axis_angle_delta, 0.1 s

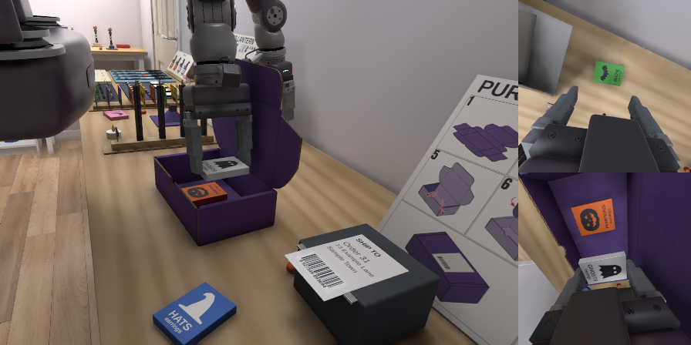R 325 -72 100, 1 -22 -98, 100 8 -1, 75. L 565 191 108, 17 4 -98, 21 -98 0, 94. Base. Camera 136 -568 318, 42 81 -40, 90 -44 6

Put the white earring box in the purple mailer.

right position: 0.0 0.2 -4.7; rotation: 0.99 0.13 0.11 0.6; gripper: 7.3
left position: 2.4 -0.1 -2.3; rotation: 0.03 -0.99 0.11 1.1
base: 0.0 0.0 0.0
